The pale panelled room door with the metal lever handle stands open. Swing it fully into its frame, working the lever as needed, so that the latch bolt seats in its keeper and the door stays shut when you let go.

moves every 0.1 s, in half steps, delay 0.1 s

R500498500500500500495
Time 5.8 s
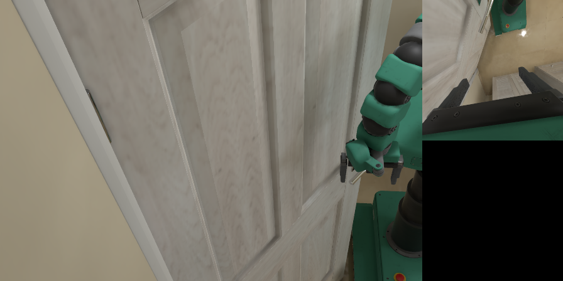C549 R565758422500600501599500485110e605666459

R499502502503502503500
R499506506507504510486
R501510512511508516500
R500514515513512521490
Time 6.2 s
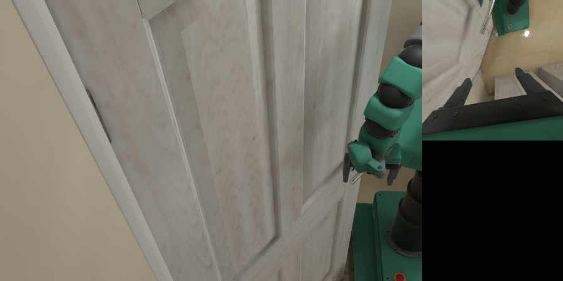C549 R565760423496600504599505483096e607666457

R500518520516514524500
R502520520517514525489
R504520521517514525500
R503520523517516527486
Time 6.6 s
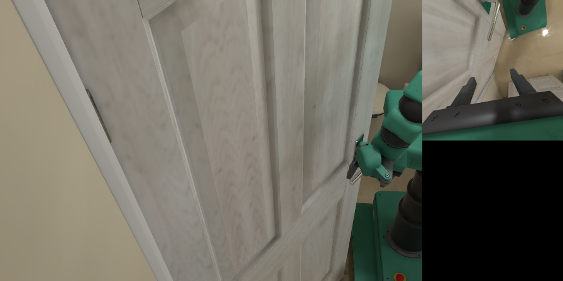C549 R565765428478596518593526475075e621670446

R506524527515516526500
R511528529513518525492
R514532532513520525500
R517536536511522524500
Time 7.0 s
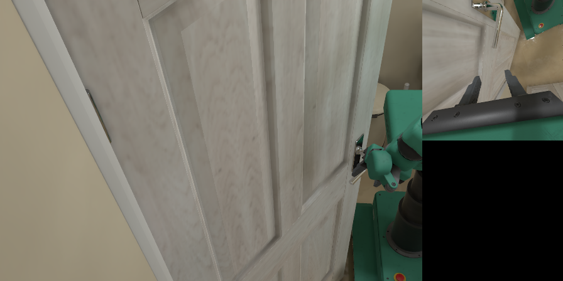C549 R567771434464588531582546466053e634678436

R524542541507524523500
R528546545506526522500
R532548547503526519500
R531544544500524515500
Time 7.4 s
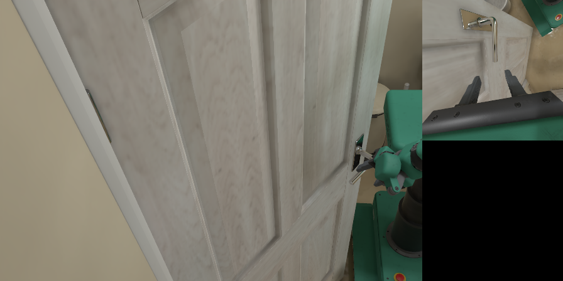C549 R572781443457580542567560455053e646691429

R529536539499520513500
R522528529500516509500
R516516518500510504500
hold
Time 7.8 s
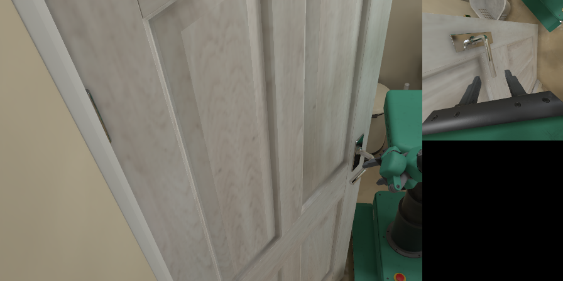C549 R577787449456577547556564448053e651698427

hold
hold
hold
hold
hold
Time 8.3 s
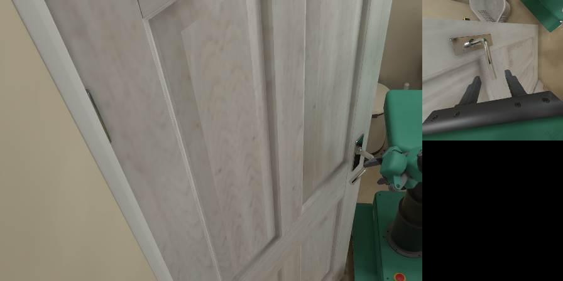C549 R577787449457577547556564447053e651698427

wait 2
R492514514
R481530524
R470542533
R469546532
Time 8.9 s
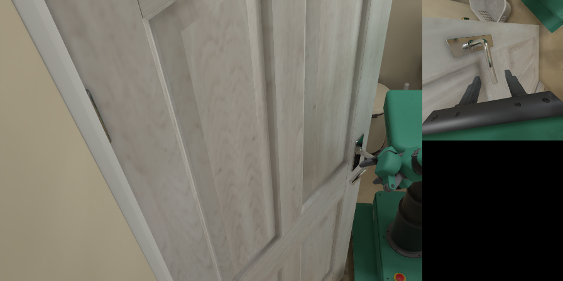C549 R573793454457577548556564448053e646701426

R471544531
R476538525
R485526520
R491516511499500502460
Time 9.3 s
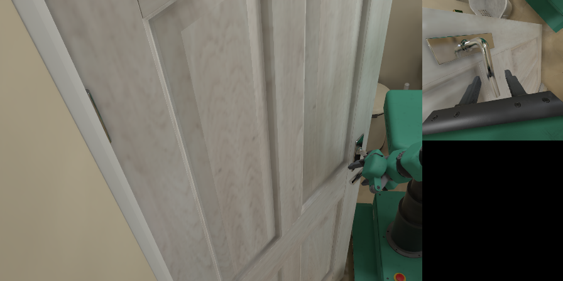C549 R568802459457577547556564448053e638707423

R495506507499500502460
R497502503498500499460
R497498501498500499460
R500498500500500500484
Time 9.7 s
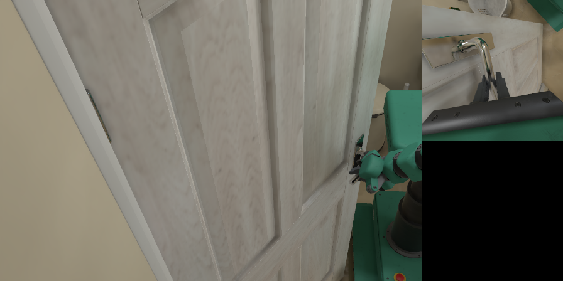C549 R568803460457577547556564447016e637708423

hold
hold
hold
hold
R486498511499496502500
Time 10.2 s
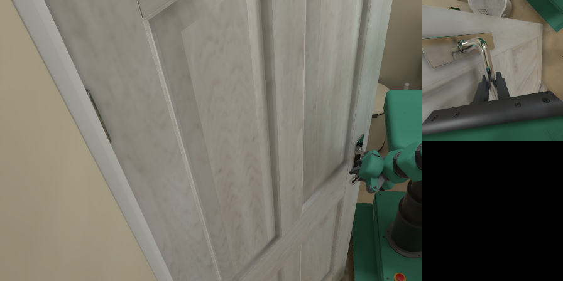C549 R568803460457577547556564447016e637708423

R473498527500494500500
R452498545498490499500
R441498555499488497500
R428498560501486498500
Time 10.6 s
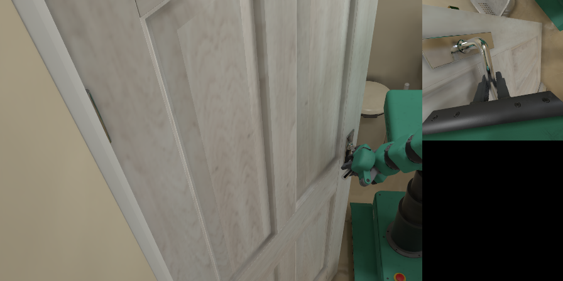C549 R559803468454578542560563451016e627706428

R421500566503484497500
R417504566508484492500
R416508563514484489500
R416512563519484486500
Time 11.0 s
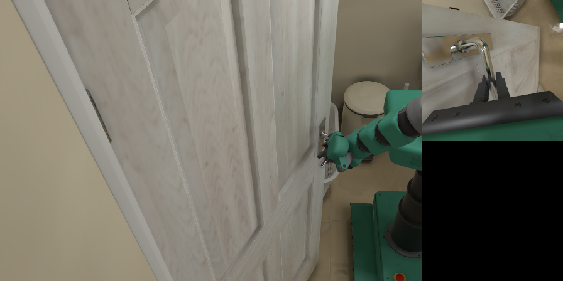C549 R545804480453579540568561460016e613705436

R414516561523484486500
R418518558526484485500
R421520555529484484500
R420520553528484486500
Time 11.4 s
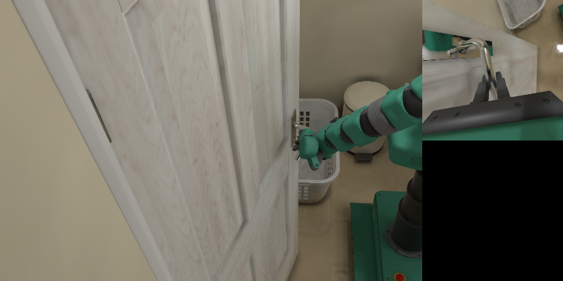C549 R526808495458575550580557483016e588712442

R418520554527482488500
R414520552524482489500
R410516550524482491500
R405514548521482492500
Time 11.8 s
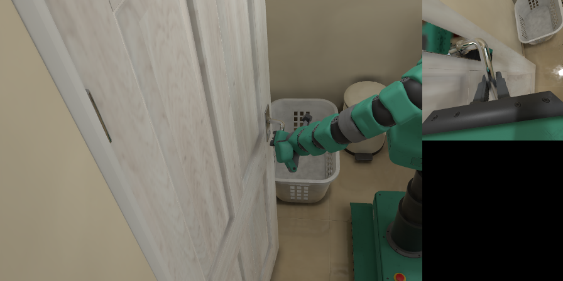C549 R507811506458568560586550504016e573723448

R405512542514482493500
R416508533506484496500
R431504522501486498500
R450502515498490499500
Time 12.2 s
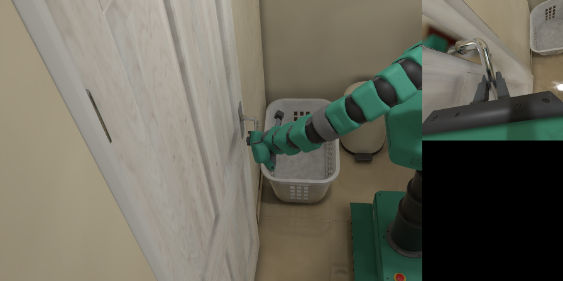C549 R490813512454565561587546517016e561728459

R463502510498494499500
R477502507500496500500
R487502505
R491500505
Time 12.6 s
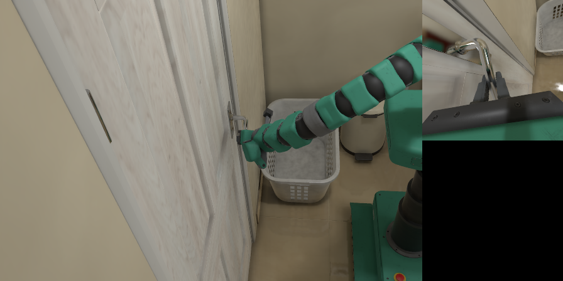C549 R484813513452565559587546519016e557728463

R491502505500498500500
hold
hold
R495494496484498502500
R499486488470498504500
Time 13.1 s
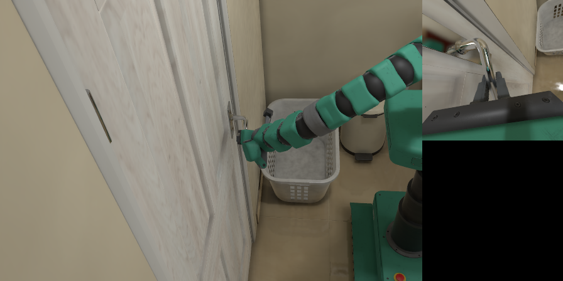C549 R484813513452566558587546519016e557728463

R500480485463500506500
R499476488465502504500
R498474490465502504500
R497474492468502503500
